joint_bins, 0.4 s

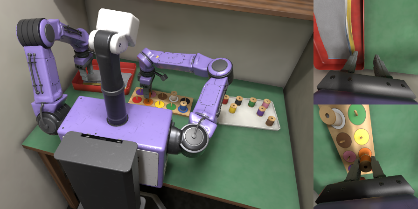R joints 111 20 74 99 81 94 141, 449 -6 880, 0 0 -100, -100 7 0, 33. L joints 163 8 -6 109 10 -62 96, 468 314 927, 0 -1 -100, -99 12 0, 48. Torso joints 634. Base. Camera -422 -210 1699, 69 12 -71, 19 -98 2

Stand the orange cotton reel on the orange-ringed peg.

125 128 126 127 126 125 128 60 128 128 128 128 128 128 128 130 128 128 128 128
